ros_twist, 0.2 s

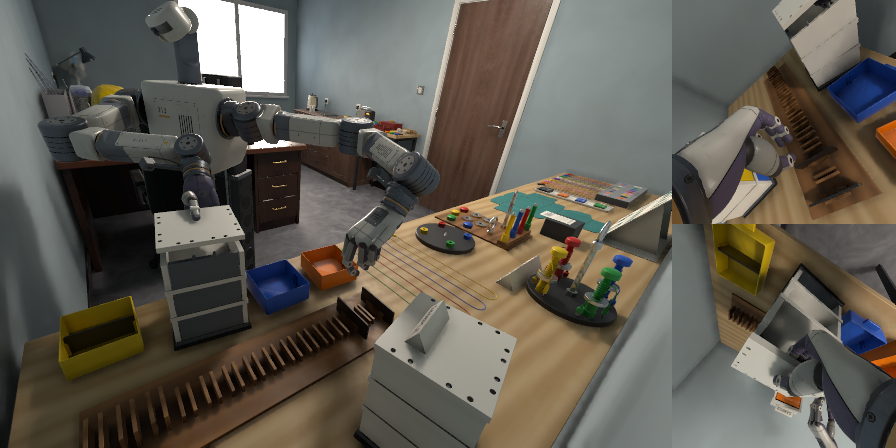R 486 330 1017, 75 66 5, 4 3 -100, 5, tips 14 35 125, 20 55 126, 3 55 126, -12 69 122, -28 70 109. L 418 672 954, 0 0 -100, -78 63 0, 16, tips 15 -31 125, 23 -62 126, 6 -63 125, -10 -40 66, -21 -39 59. Base. Camera 956 738 1314, -87 -21 -44, -27 96 8

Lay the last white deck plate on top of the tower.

right_twist: {linear: {x: -0.001, y: -0.002, z: -0.041}, angular: {x: 0.02, y: 0.00, z: -0.01}}
right_gripper: {position: 0.000}
right_thumb: {thumb_x: 0.000, thumb_y: 0.000, thumb_z: 0.000}
right_index: {index_x: 0.000, index_y: 0.000, index_z: 0.000}
right_middle: {middle_x: 0.000, middle_y: 0.000, middle_z: 0.000}
right_ring: {ring_x: 0.000, ring_y: 0.000, ring_z: 0.000}
right_little: {little_x: 0.000, little_y: 0.000, little_z: 0.000}
left_twist: {linear: {x: 0.000, y: 0.000, z: 0.000}, angular: {x: 0.00, y: 0.00, z: 0.00}}
left_gripper: {position: 0.016}
left_thumb: {thumb_x: 0.000, thumb_y: 0.000, thumb_z: 0.000}
left_index: {index_x: 0.000, index_y: 0.000, index_z: 0.000}
left_middle: {middle_x: 0.000, middle_y: 0.000, middle_z: 0.000}
left_ring: {ring_x: 0.000, ring_y: 0.000, ring_z: 0.000}
left_little: {little_x: 0.000, little_y: 0.000, little_z: 0.000}
cmd_vel: {linear: {x: 0.000, y: 0.000}, angular: {z: 0.00}}
